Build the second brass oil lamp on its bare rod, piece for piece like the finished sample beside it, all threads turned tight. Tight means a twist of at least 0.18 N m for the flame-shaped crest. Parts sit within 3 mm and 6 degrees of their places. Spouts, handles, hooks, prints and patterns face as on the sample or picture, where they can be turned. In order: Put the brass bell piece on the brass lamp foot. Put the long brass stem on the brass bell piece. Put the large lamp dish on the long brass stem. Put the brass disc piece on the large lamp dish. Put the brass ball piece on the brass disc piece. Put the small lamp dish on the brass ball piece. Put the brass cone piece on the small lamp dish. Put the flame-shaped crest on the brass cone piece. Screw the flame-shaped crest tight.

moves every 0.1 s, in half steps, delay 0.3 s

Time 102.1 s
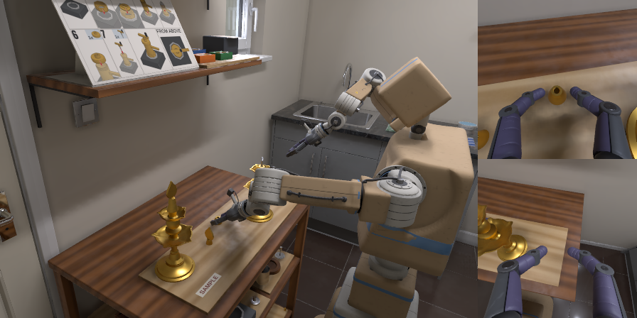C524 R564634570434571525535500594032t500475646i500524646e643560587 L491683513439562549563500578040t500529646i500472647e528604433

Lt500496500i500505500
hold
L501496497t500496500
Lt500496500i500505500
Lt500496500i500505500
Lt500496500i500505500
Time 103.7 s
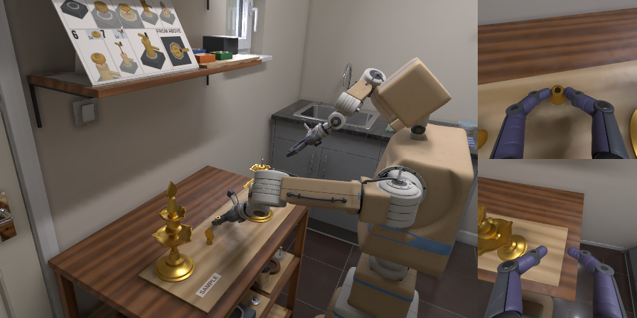C524 R564634570434571525535500594032t500475646i500524646e643560587 L491684513439562550563500578019t500518645i500483646e528604433

Lt500473487i500540476
Lt500472485i500542473
Lt500469483i500545469
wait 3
L502486499
L502470499
L503444497500502500500
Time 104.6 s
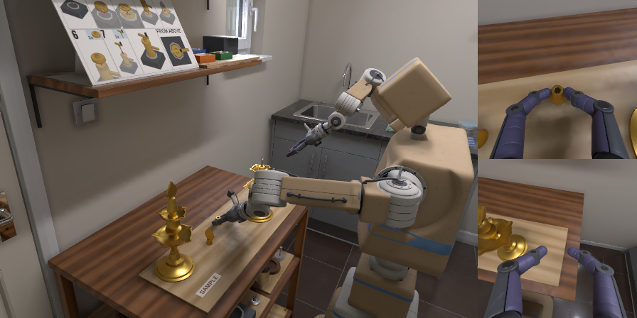C524 R564634570434571525535500594032t500475646i500524646e643561587 L491684513439562550563500578018t500518644i500483646e528604433

L507420492500504500500
L520402482500508500500
L532394473500512500500
L540390467500514500500
L545390469500516500500
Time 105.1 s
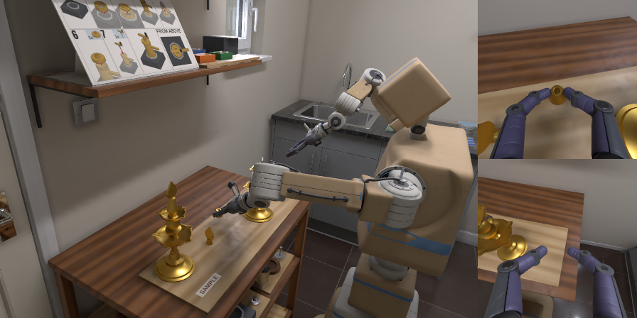C524 R564634570434571525535500594032t500475646i500524646e643560587 L492672512440562551564500577018t500517644i500483646e526598430

L554392478500516500500
L562398492500518500500
L573404507500518500500
L581412520500518500500
L586420531500518500500e531434530
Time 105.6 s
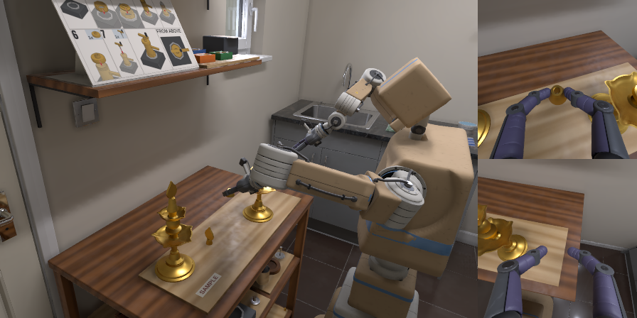C524 R564634569434571525535500594032t500475646i500524646e643561587 L503646506447561558574500567018t500517644i500483646e526581417

L590426539500516500500e535436539
L589432543500516500500
L585442543498516501500
L563458533499512498500
L541472523499508498500
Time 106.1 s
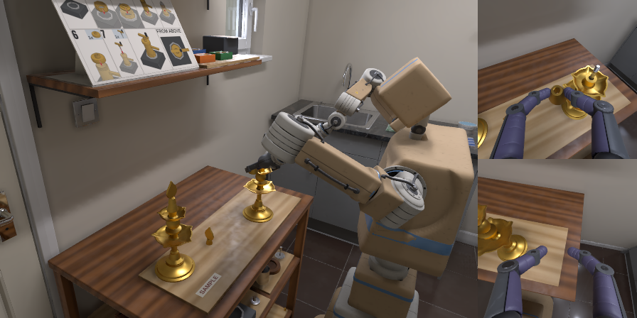C524 R564634569434571525535500594032t500475646i500524646e643560587 L524626513456561566583500555018t500517644i500483646e533564419

L522484510
L512490503
L506494499
hold
hold
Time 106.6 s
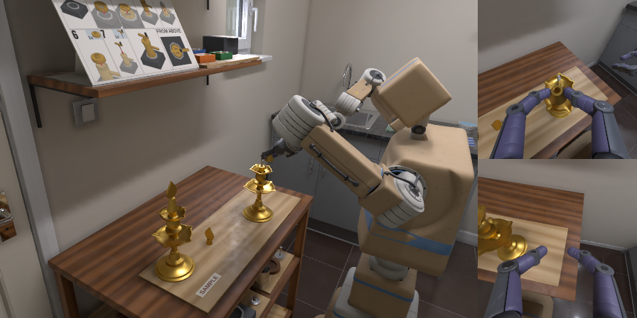C524 R564634570434571525535500594032t500475646i500524646e643561587 L536618520462562568587500549018t500517644i500483646e539557427

hold
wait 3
L494496511501500502500
L487496525499500503500
L482498539497500503500
L478498543497500503500
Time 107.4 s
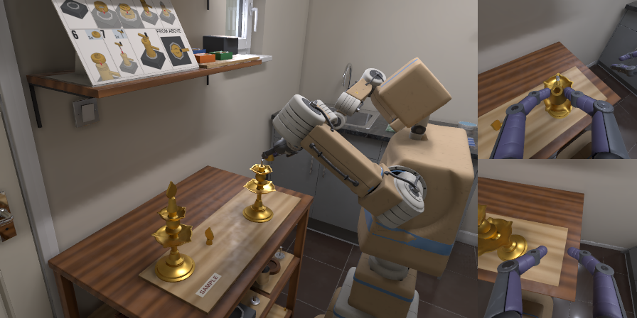C524 R564634570434571525535500594032t500475646i500524646e643561587 L536618520462562569587500549018t500517644i500483646e539556427

L481500537
L487504525499500503500
L495506509
L500508500
L503508497
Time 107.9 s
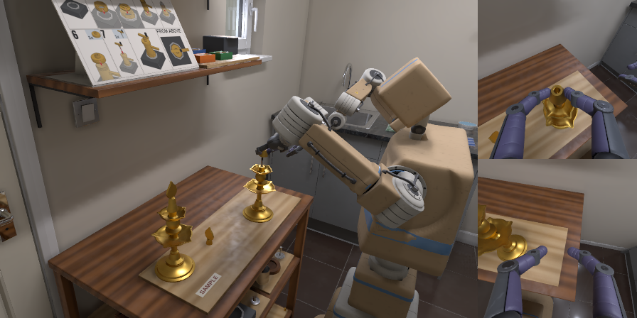C524 R564634570434571525535500594032t500475646i500524646e643561587 L531618530460563567587503549018t500517644i500483646e540559434

L503508497
L501508497
L501508497
hold
hold
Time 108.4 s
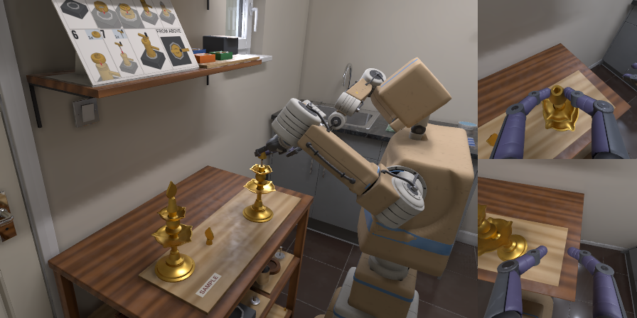C524 R564634570434571525535500594032t500475646i500524646e643560587 L530621531460562567587504549018t500517644i500483646e540560436

hold
L503510497
L503524497
L501532497
L501528497
L501520497
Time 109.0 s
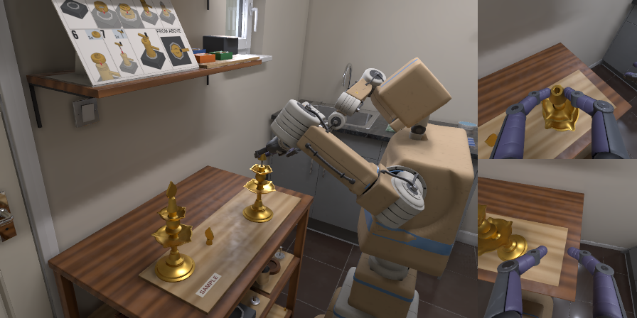C524 R564634570434571525535500594032t500475646i500524646e643560587 L530623531460562567587504549018t500517644i500483646e539562436

L503514497
hold
hold
L501500497
hold
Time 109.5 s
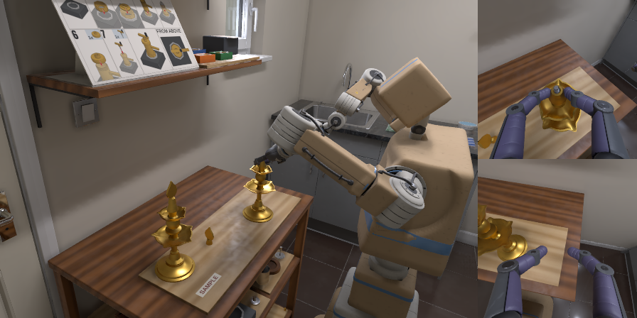C524 R564634570434571525535500594032t500475646i500524646e643561587 L530630531460562567587504549017t500517644i500483646e537566438

Lt500477489i500537479
Lt500492497i500514495
Lt500501500i500499500
Lt500503500i500497500
Lt500505500i500496500
Lt500509501i500492500
L501498497t500510501i500491500
Lt500505501i500494500
Li500498500
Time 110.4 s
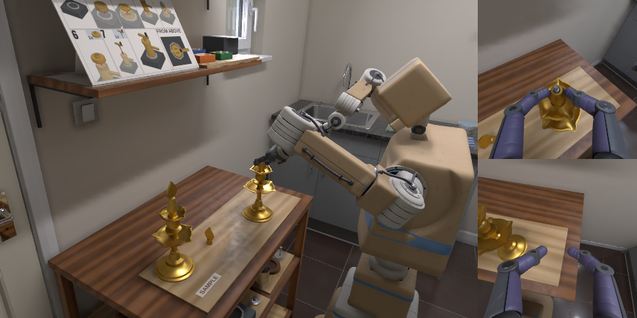C524 R564634570434571525535500594032t500475646i500524646e643561587 L530630531460562567587504549025t500521645i500480646e537566438

hold
hold
L512482482t500504500i500496500
L519468465
L519462450500496500500t500503500e508464468
L506468445499490498500e510466469
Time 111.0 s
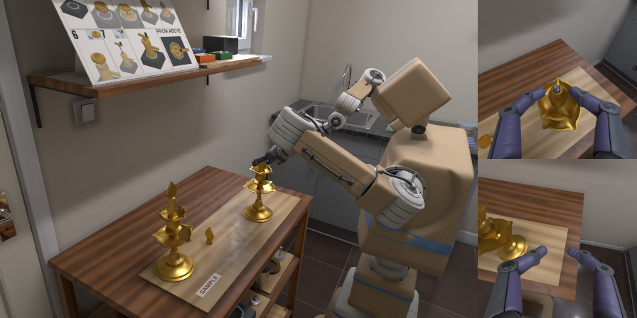C524 R564634570434571525535500594032t500475646i500524646e643561587 L530630531460562567587504549039t500528646i500472646e537566438

L485486447498480496500
L464504453498472496500
L448516453498466495500
L442520449499462494500
L443524451499462494500
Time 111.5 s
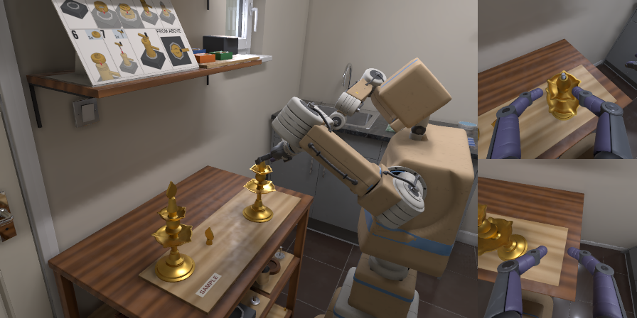C524 R564634569434571525535500594032t500475646i500524646e643561587 L532624520456563564584503554047t500532646i500469646e539559431

L446528452498462495500
L449534455498462495500e503508521
L451540459498462495500e510500526
L452546460498460495500e508508532
L455548463498460495500
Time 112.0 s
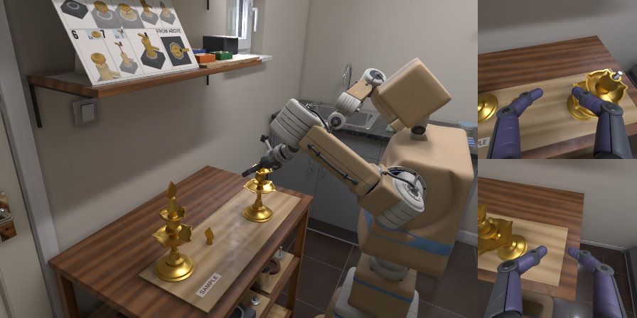C524 R564634570434571525535500594032t500475646i500524646e643561587 L517630508442566547563499578047t500532646i500468646e538560431

L458554464498462495500
L459556463498462495500
L460560465499462494500
L461560467499462494500
L461562467498462495500
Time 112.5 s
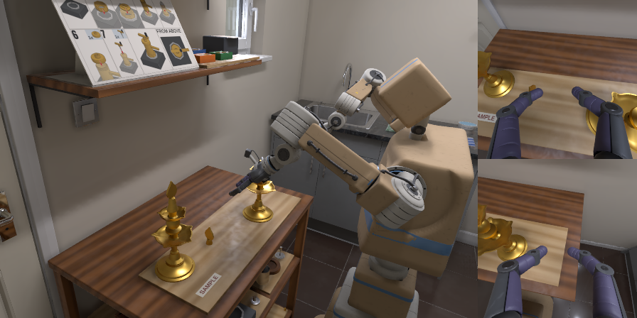C524 R564634570434571525535500594032t500475646i500524646e643561587 L505643498433570525533498594047t500532646i500468646e539564438

L464562468498462495500
L464560468498464495500
L465554472500468496500
L475540478500476496500
L484526483499484498500
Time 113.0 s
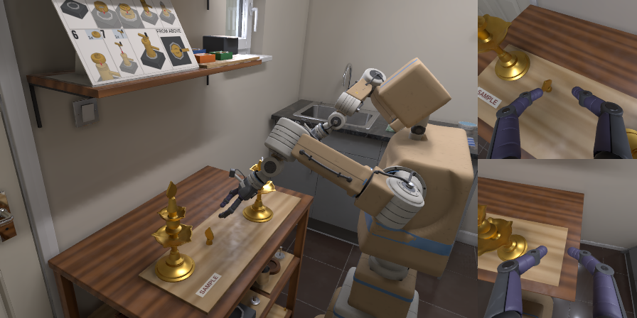C524 R564634570434571525535500594032t500475646i500524646e643561587 L494659489433574500500499600047t500532646i500468646e537576446

L493512490500490500500
L498504495
L500500496
L500498496500500500500
L501498497
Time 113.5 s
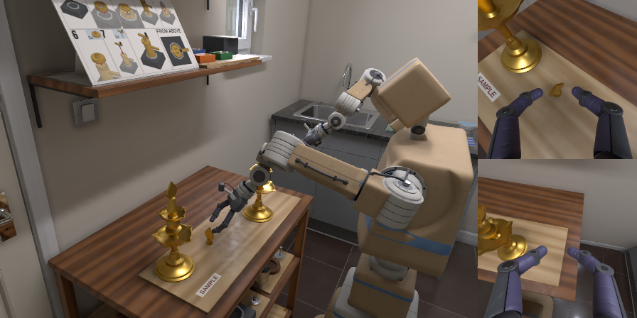C524 R564634570434571525535500594032t500475646i500524646e643561587 L488669484437576487480500598047t500532646i500468646e537586450

hold
hold
L496518495
L490538492
L487556490
L490556492
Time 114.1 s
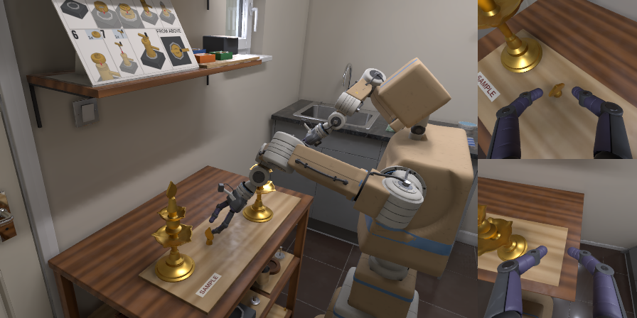C524 R564634570434571525535500594032t500475646i500524646e643561587 L488669484437576486479500598047t500532646i500468646e537586450

L496548495
L501532497
L504514498
hold
L501498497
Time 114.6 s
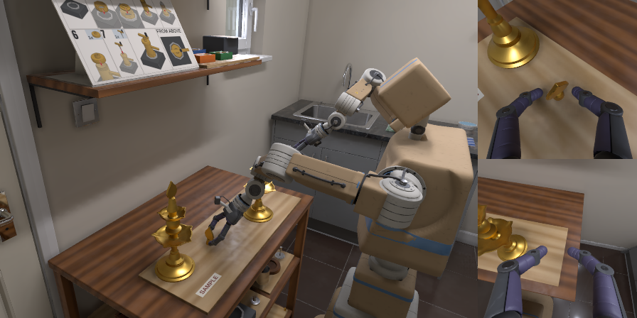C524 R564634570434571525535500594032t500475646i500524646e643561587 L485682483437577486479500598047t500532646i500468646e536595451

hold
Lt500496500i500505500
L501496497
Lt500496500
Lt500496500i500504500
Lt500496500i500504500
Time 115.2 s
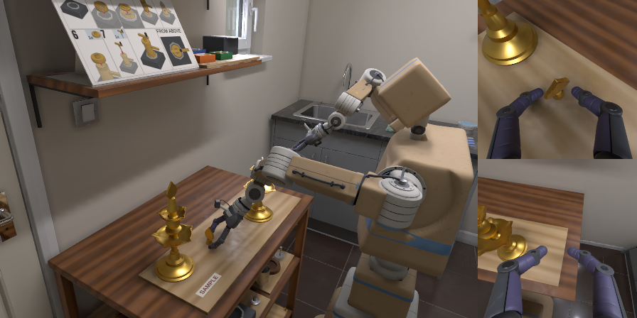C524 R564634570434571525535500594032t500475646i500524646e643561587 L485684483437576487479500598043t500530646i500470646e537597451

Lt500496500i500504500
Lt500496500i500504500
Lt500496500i500504500
Lt500496500i500504500
Lt500496500i500504500
Lt500496500i500504500
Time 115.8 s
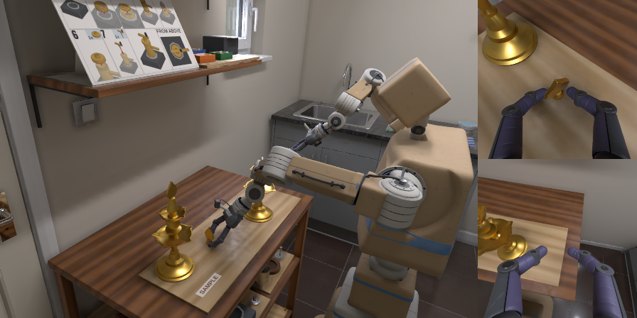C524 R564634570434571525535500594032t500475646i500524646e643561587 L485684483437576487479500598029t500523646i500477646e537597451

Lt500496500i500504500
Lt500496500i500504500
Lt500496500i500504500
Lt500495498i500509497
Lt500483492i500527487
Lt500472484i500541473
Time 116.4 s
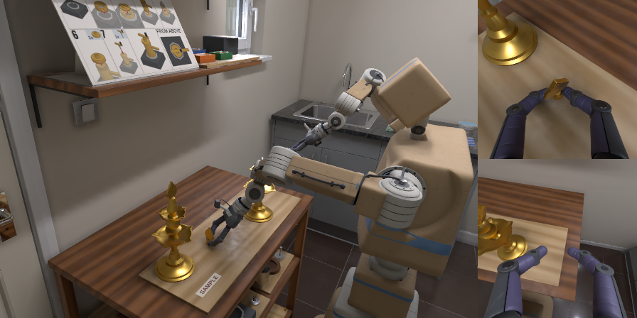C524 R564634570434571525535500594032t500475646i500524646e643561587 L485684483437576487479500598017t500516646i500483647e537597451

Lt500469481i500544469
Lt500469481i500544469
hold
Lt500470482
hold
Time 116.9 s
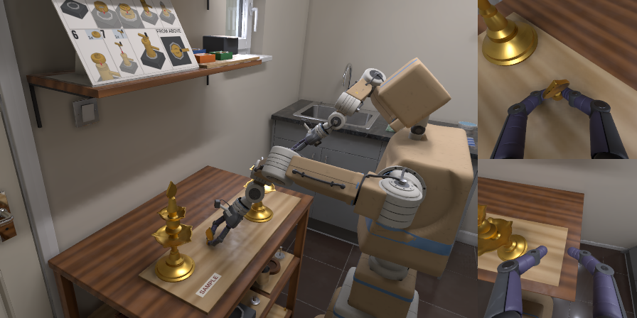C524 R564634570434571525535500594032t500475646i500524646e643561587 L485684483437576486479500598011t500513645i500486645e537597451

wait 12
L501486497
L501472497
L503454497
L505444496500504500500
L508448494500512500500
L515460493500520500500
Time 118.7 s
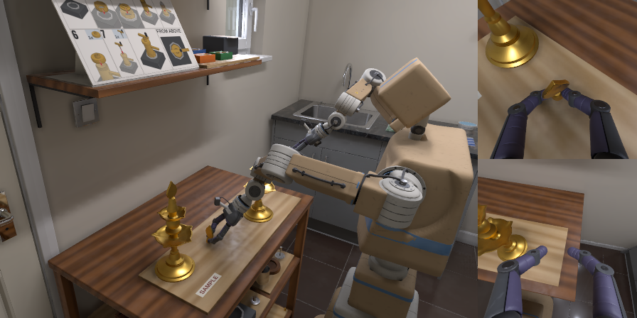C524 R564634570434571525535500594032t500475646i500524646e643561587 L485681483437577487479500598011t500513644i500486646e536595451

L521472488500528500500e485462461
L524478485500532500500
L526482484499536498500
L527482486499538498500e476488436
L527482486500538500500
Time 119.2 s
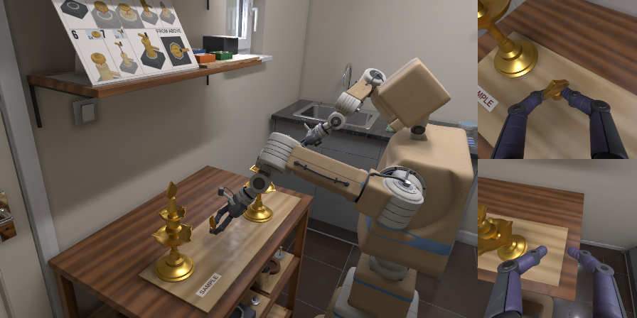C524 R564634570434571525535500594032t500475646i500524646e643561587 L488671482435576497495500600011t500513644i500486646e533584444

L527482486500538500500
L527482486500538500500e484494424
L527480486502538499500e483506418
L527480486502538499500e487508412
L525480487500538500500
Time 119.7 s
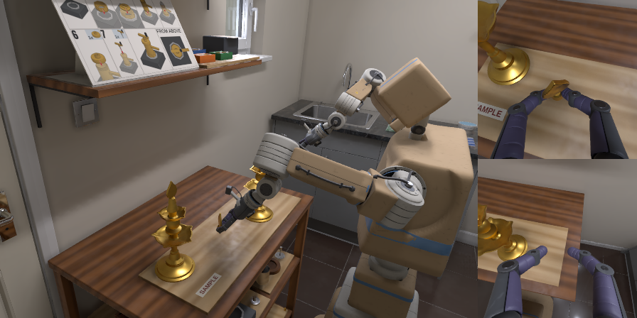C524 R564634569434571525535500594032t500475646i500524646e643561587 L495667479438576518528501596011t500513644i500486646e529579428

L526482489499538498500
L526482489499538498500
L527482488500540500500
L527482488500540500500
L526480489502540499500
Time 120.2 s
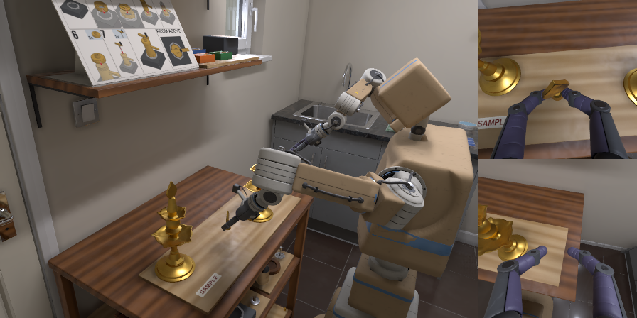C524 R564634569434571525535500594032t500475646i500524646e643561587 L501663476448577537558500582011t500513644i500486646e526579407

L524480489502538499500
L526480489500538500500
L526480489500540500500
L524480489500538500500
L522482490500534500500e514502467
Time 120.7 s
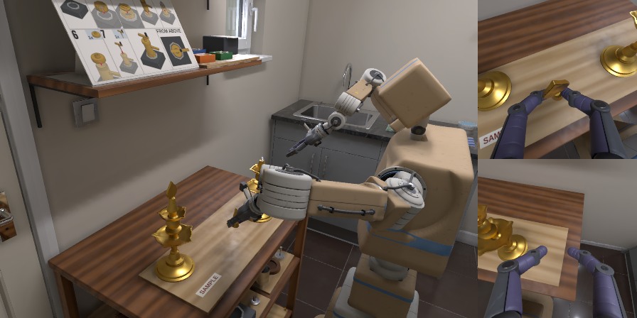C524 R564634569434571525535500594032t500475646i500524646e643561587 L507659474463577553582500558011t500513644i500486646e529582388

L519486494500526500500e510498478
L515490495500520500500e506498489
hold
L504496498500504500500
hold
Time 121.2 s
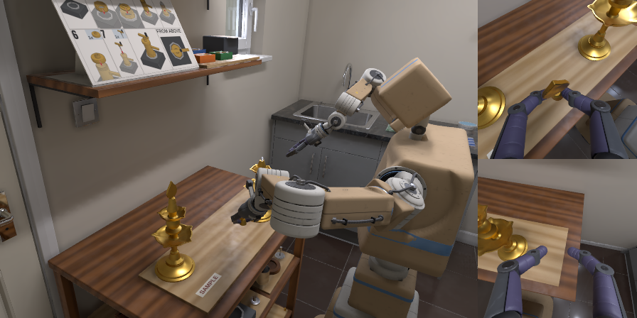C524 R564634569434571525535500594032t500475646i500524646e643561587 L513655472479577561595500532011t500513644i500486646e533583377

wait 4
L504498500t500471483i500544468
hold
L503496501
hold
hold
